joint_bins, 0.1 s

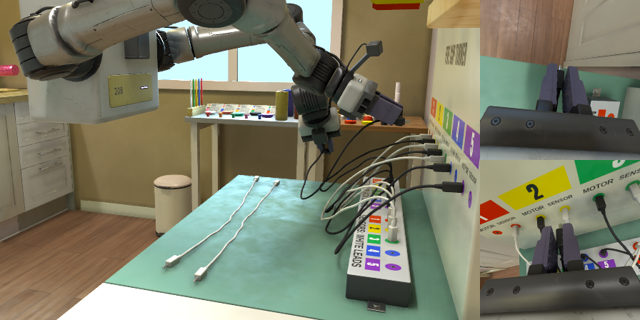R joints 107 15 -121 94 34 -62 -61, 679 -37 218, 89 1 -45, -9 -98 -19, 11. L joints 104 19 -127 100 78 -92 -8, 536 184 106, 20 62 -76, 97 -4 23, 11. Torso joints 381. Base. Camera 628 -980 323, -26 94 -22, 96 27 1

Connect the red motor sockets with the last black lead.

128 129 128 128 127 130 128 0 130 134 134 126 132 132 129 0 128 128 128 128
